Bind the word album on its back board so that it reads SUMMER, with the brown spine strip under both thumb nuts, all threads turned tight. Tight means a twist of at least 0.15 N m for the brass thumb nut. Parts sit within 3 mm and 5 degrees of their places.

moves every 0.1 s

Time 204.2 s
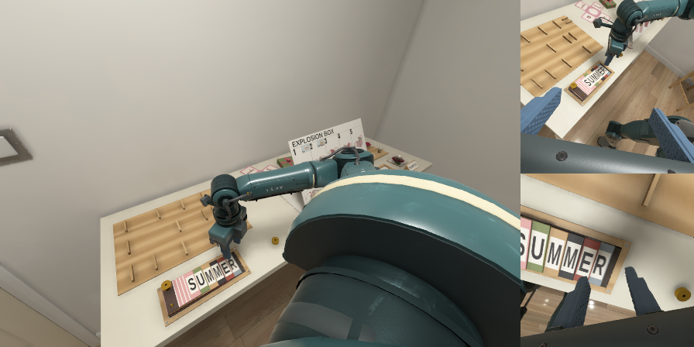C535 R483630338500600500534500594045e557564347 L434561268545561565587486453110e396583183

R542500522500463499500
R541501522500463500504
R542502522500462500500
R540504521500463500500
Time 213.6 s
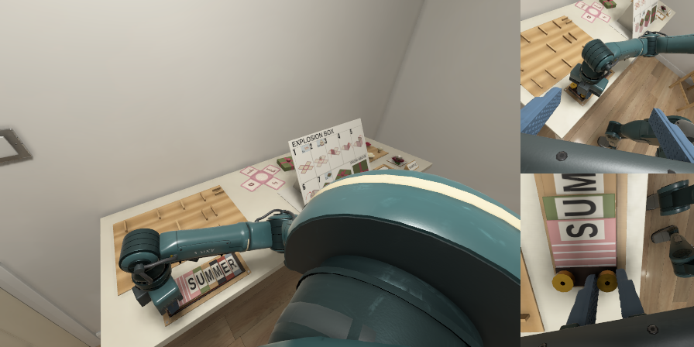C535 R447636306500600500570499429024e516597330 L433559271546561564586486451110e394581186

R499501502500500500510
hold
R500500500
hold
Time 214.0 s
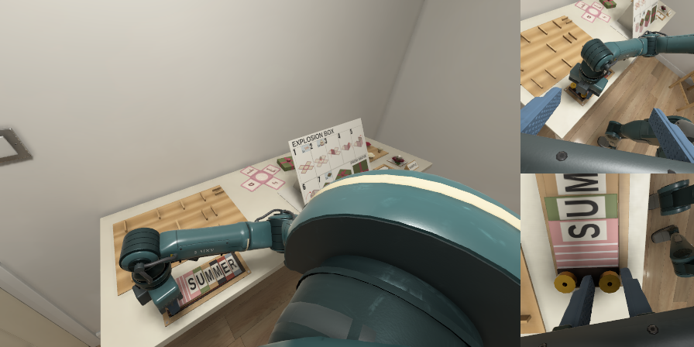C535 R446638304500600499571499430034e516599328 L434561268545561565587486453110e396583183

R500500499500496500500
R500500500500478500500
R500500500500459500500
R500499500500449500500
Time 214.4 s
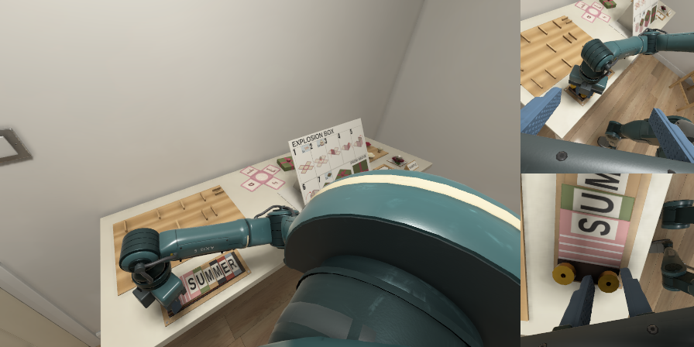C535 R446638304500600500584499447034e515596331 L434561268545561565587486453110e396583183

R500500500500447500500
R500500500500447500500
R500500500500447500500
R500500499500447500500
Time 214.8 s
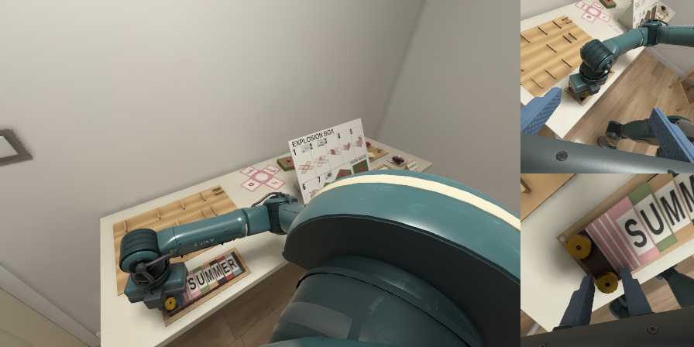C535 R446638304501600500595499531034e514590336 L434561268545561565587486453110e396583183

R500500499499447500500
R500500500499447500500
R500500500500447501500
R500500500500447501500
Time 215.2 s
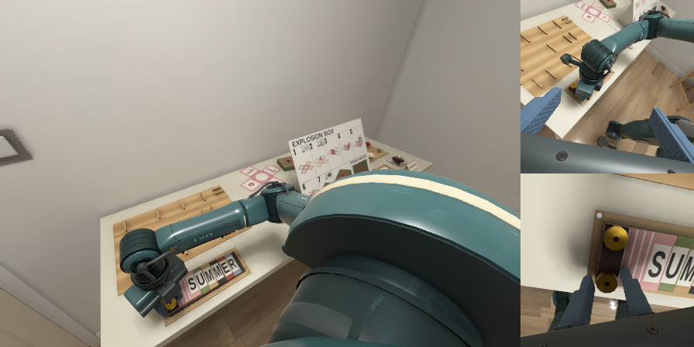C535 R446638304501600500546500589034e512584339 L434561268545561565587486453110e396583183

R500500500500447500500
R500500500500447500500
R500500500499447500500
R500500500499447500500
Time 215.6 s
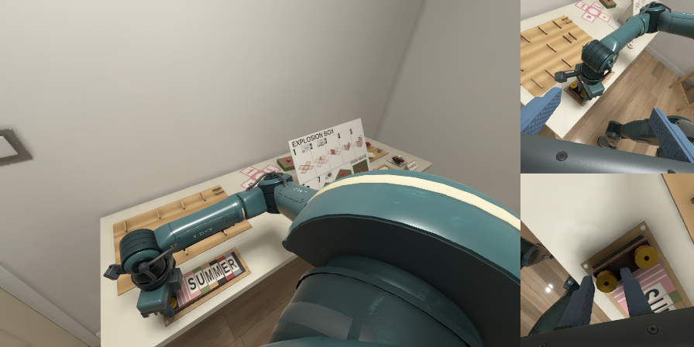C535 R447638304500600500479500598034e511579342 L434561268545561565587486453110e396583183

R500500499500447500500
R500500499500447500500
R500500500500447500500
R500500500500446500500
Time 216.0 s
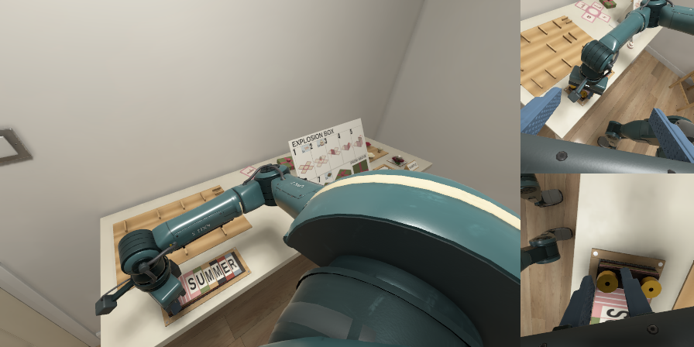C535 R446638304501600500411501546034e509574344 L434561268545561565587486453110e396583183

R500500500499447500500
R500500500499447500500
R500500500500447500500
R500500499500447501500
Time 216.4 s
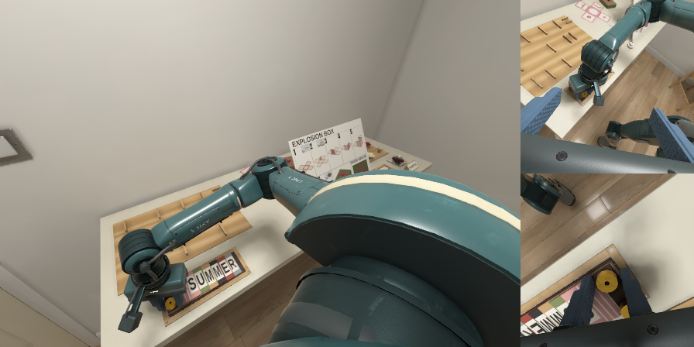C535 R446638304501600500405501470034e508570345 L434561268545561565587486453110e396583183

R500500500499447500500
R500500500500447500500
R500499500500449500500
R500500499500461500500
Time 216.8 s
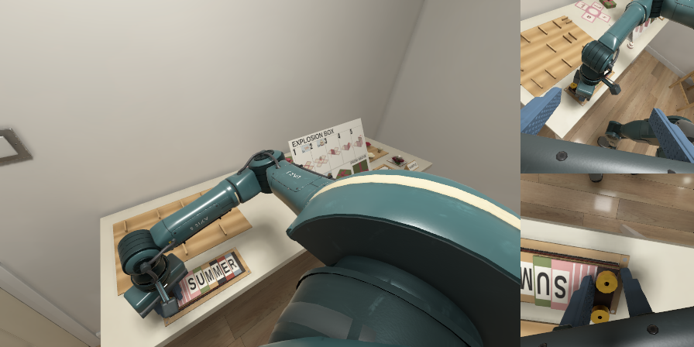C535 R447638304501600500453500412034e506566346 L434561268545561565587486453110e396583183

R500500500500475500500
R500500500500488500500
hold
R500500500
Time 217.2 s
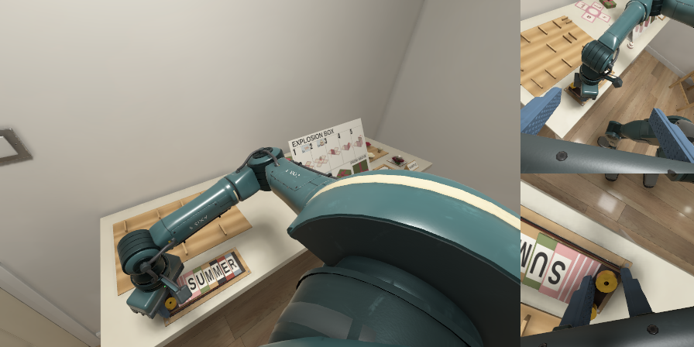C535 R446638304500600500475500403034e506565346 L434561268545561565587486453110e396583183

R500500500500500500484
hold
hold
hold
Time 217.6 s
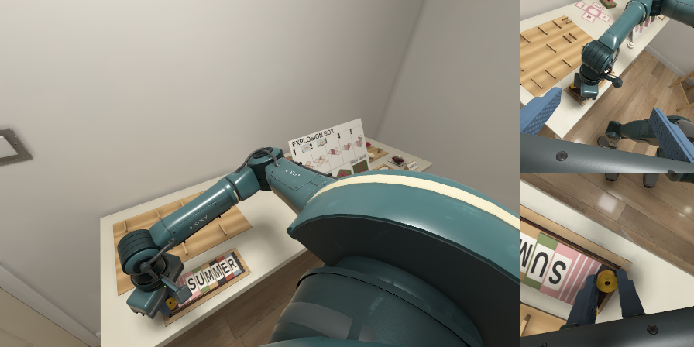C535 R446638304500600500475500403024e506565346 L434561268545561565587486453110e396583183

R500500500500504500500
R500500500500523500500
R500500500500543500490
R500500500500552500500
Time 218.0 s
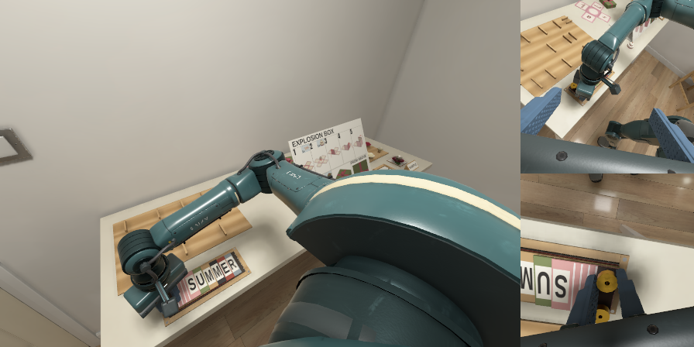C535 R446638304500600500445500416024e506567346 L434561268545561565587486453110e396583183

R500500500500554500500
R500500500500555500500
R500500501500555500500
R500500501500555499500
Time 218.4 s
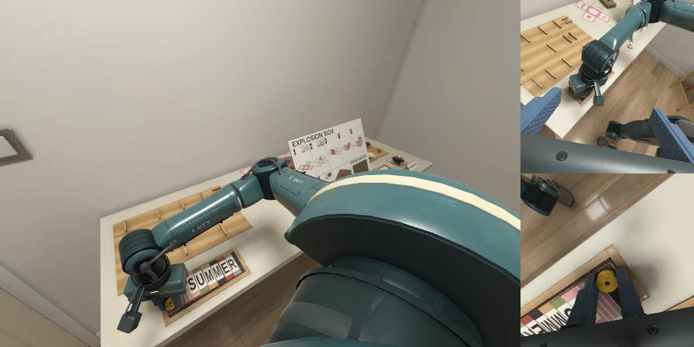C535 R446638304500600500400500491024e508571345 L434561268545561565587486453110e396583183

R500500500500555499500
R500500500500554500500
R500500500500554500500e502507497
R500500500500555499500
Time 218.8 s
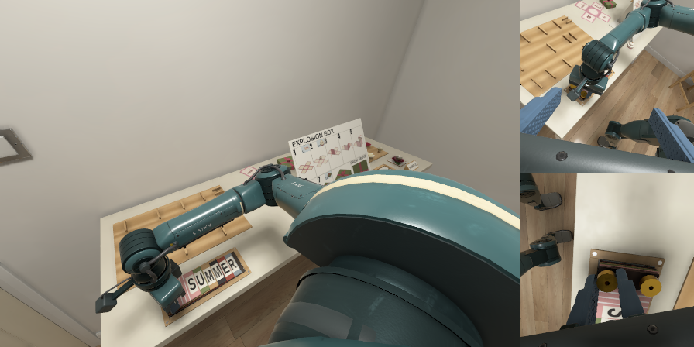C535 R446638304500600499424501565024e510575344 L434561268545561565587486453110e396583183

R500500500500555499500
R500500501500555500500
R500500501500555500500
R500500501500554500500
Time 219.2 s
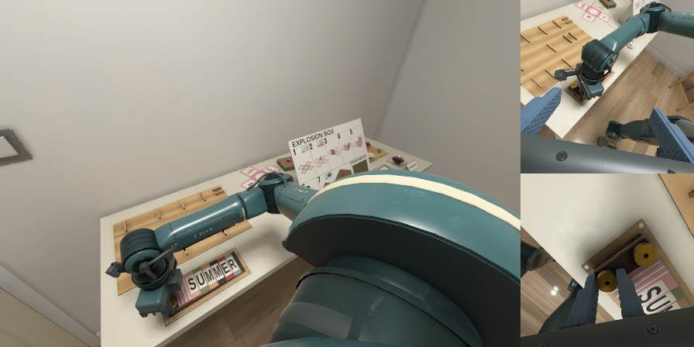C535 R447637306500600499487501599024e512578343 L433560271547561564586486451110e394581186

R500500501500555500500
R499500501501555500500
R499500501500555499500
R499500501500555500500
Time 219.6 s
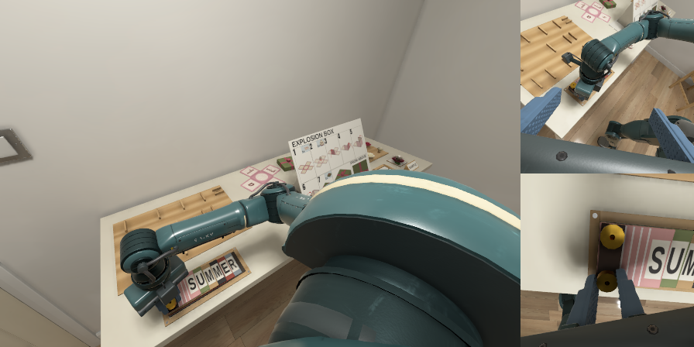C535 R447637306501600499570500572024e514584340 L433559271546561564586486451110e394581186

R500500501501555500500
R500500501501554500500
R499500501500554500500
R499500501500555500500
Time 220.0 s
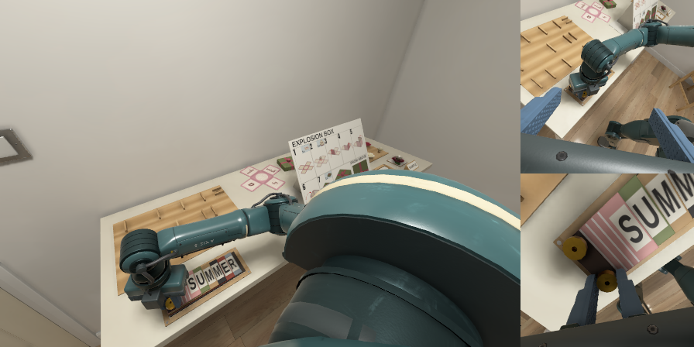C535 R447637306501600500600499509024e515589336 L433559271546561564586486451110e394581186

R499500501500555500500
R499500501500555500500
R499500501500551500500
R499500501500532501500
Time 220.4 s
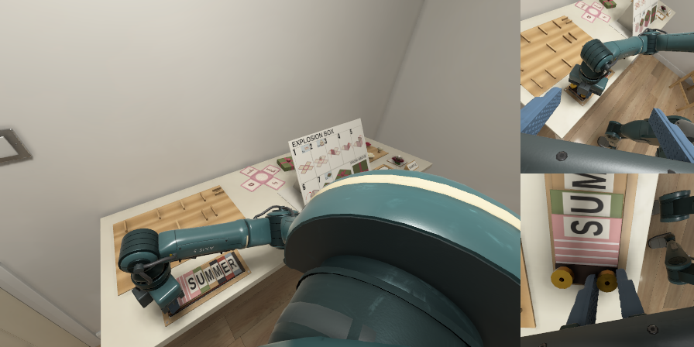C535 R447637306501600499577499436024e516596331 L433559271546561564586486451110e394581186

R499500501500512501500
hold
hold
R499500501501499500510
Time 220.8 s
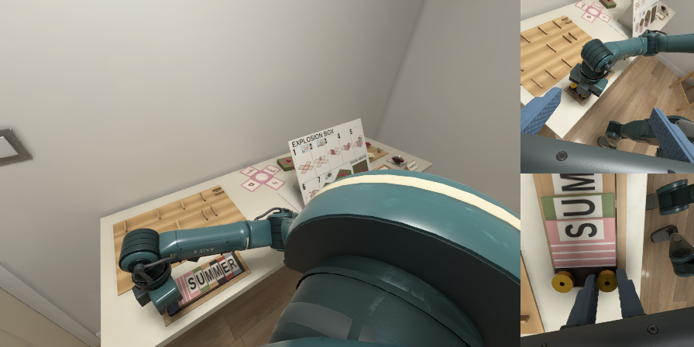C535 R447637306501600499569499428024e516597330 L433559271546561564586486451110e394581186

hold
hold
R500500500
R500500500500496500500
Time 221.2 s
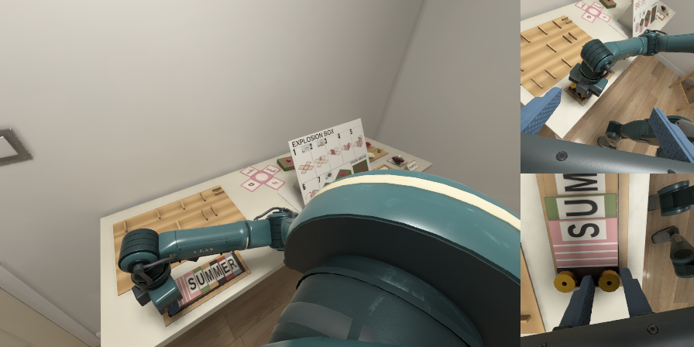C535 R446638304501600500571500430034e515598329 L434561268545561565587486453110e396583183

R500500500499478500500
R500500499499459500500
R500500500500449500500
R500500500500447501500
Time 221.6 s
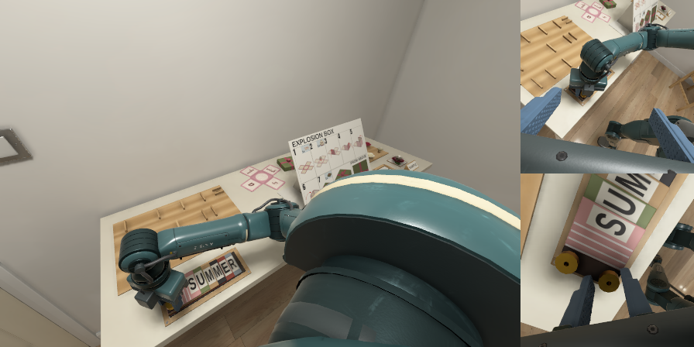C535 R446638304501600500598499482034e514593333 L434561268545561565587486453110e396583183

R500500500500447501500
R500500499500447500500
R500500499500446500500
R500500500500447500500
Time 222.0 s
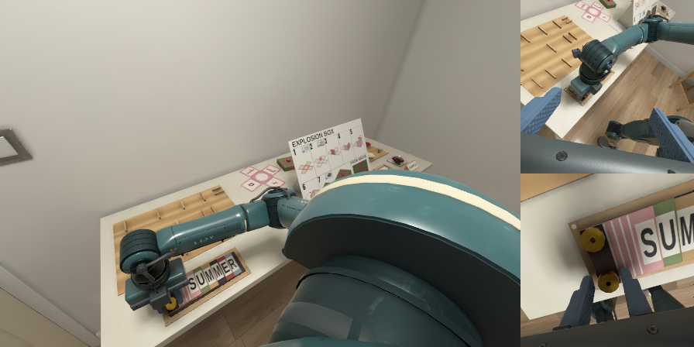C535 R446638304501600500582499557034e513587337 L434561268545561565587486453110e396583183

R501500500500447500500
R500500500499447500500
R500500500499447500500
R500500500500447500500
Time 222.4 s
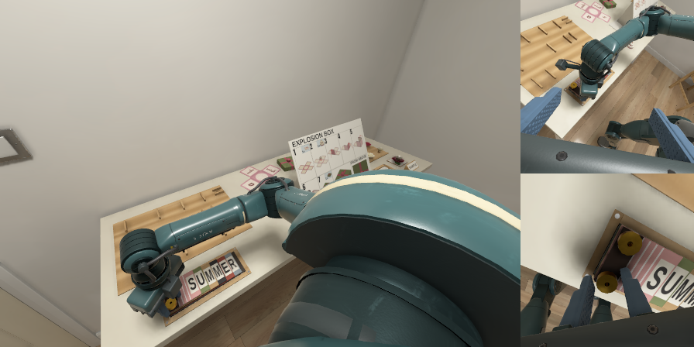C535 R446638304501600500518500598034e512582341 L434561268545561565587486453110e396583183

R500500499500447500500
R500500500500447500500
R500500500499447501500
R500500500499447501500
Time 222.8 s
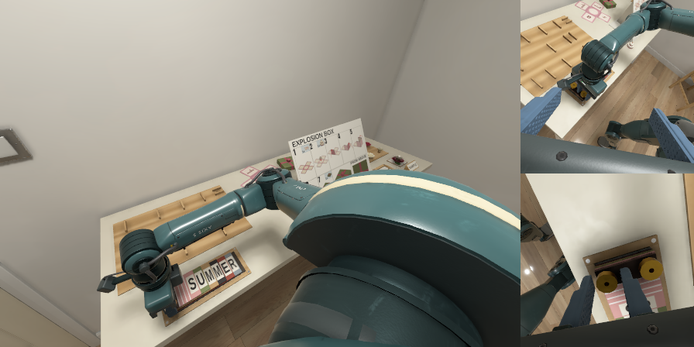C535 R446638304500600500452500588034e510577343 L434561268545561565587486453110e396583183

R500500499500447500500
R500500500500447500500
R500499500500447500500
R500500500500447500500
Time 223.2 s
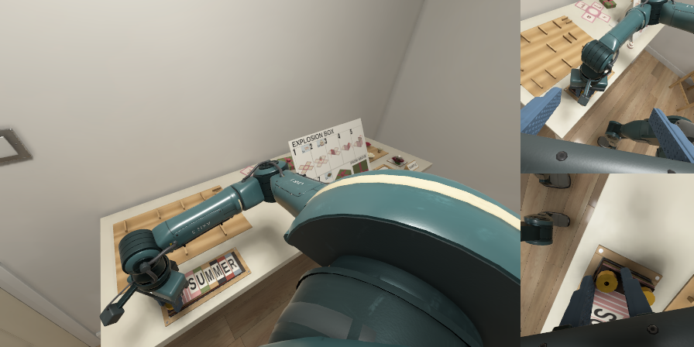C535 R447638304500600500402500518034e509573344 L434561268545561565587486453110e396583183

R500500499500447500500
R500500500499447500500
R500500500499447500500
R500500500500447500500
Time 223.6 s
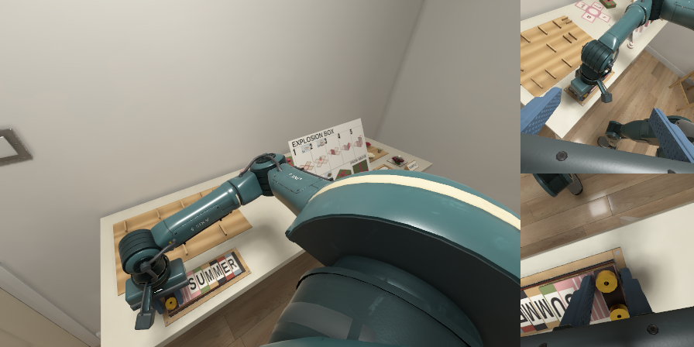C535 R446638304501600500418500443034e507569346 L434561268545561565587486453110e396583183

R500500500500447500500
R500500500500449500500
R500500500500461500500
R500500499500475500500
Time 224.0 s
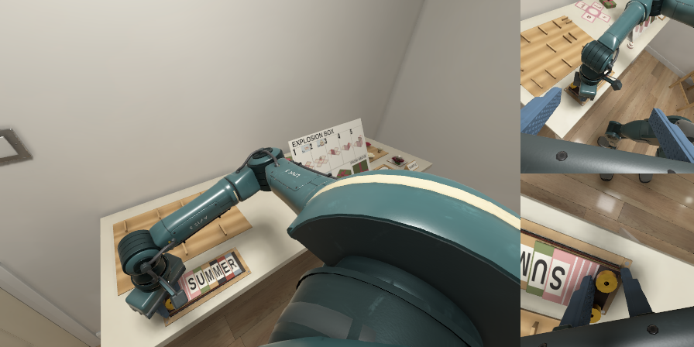C535 R446638304501600500468500405034e506565346 L434561268545561565587486453110e396583183

R500500500499488500500
R500500500
R500500500500500500500
R500500500500500500484
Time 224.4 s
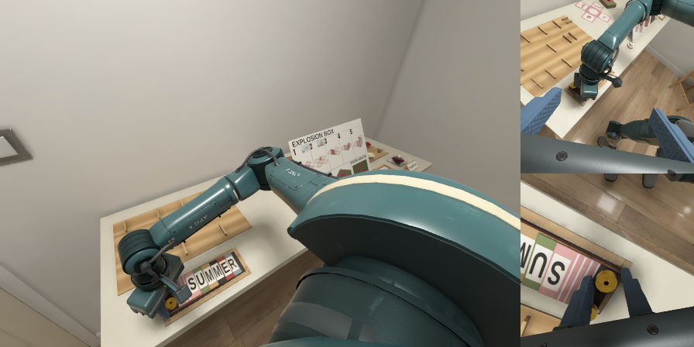C535 R446638304501600500475500403032e506565346 L434561268545561565587486453110e396583183

hold
hold
hold
R500500500500504500500
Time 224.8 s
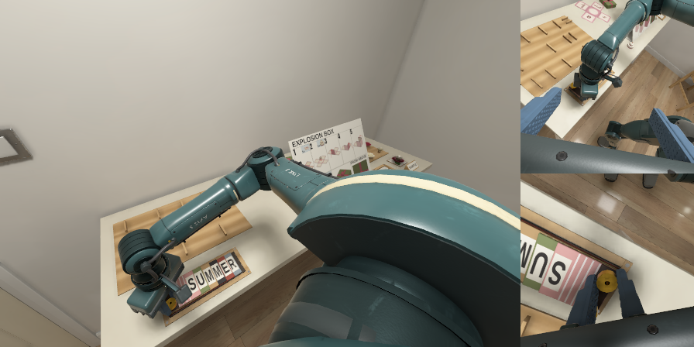C535 R446638304501600499474500403024e506565346 L434561268545561565587486453110e396583183

R500500500500522500500
R500500500501542500490
R500500500501553500500
R500500500500555500500
